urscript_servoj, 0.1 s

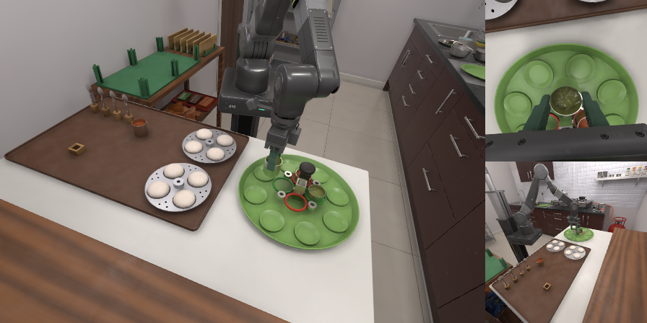R joints -15 44 84 0 52 -55, 579 67 103, 0 0 -100, -94 35 0, 46. Torso joints 423. Base. Camera 1092 -43 552, -74 4 -67, -4 99 10
servoj([-0.2549, 0.7706, 1.4590, -0.0026, 0.9127, -0.9618])
rq_move(148)
set_torso([0.423])
set_base([0.000, 0.000, 0.0000])

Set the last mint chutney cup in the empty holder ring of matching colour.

servoj([-0.2969, 0.8177, 1.3771, 0.0023, 0.9493, -0.9618])
rq_move(162)
set_base([0.000, 0.000, 0.0001])
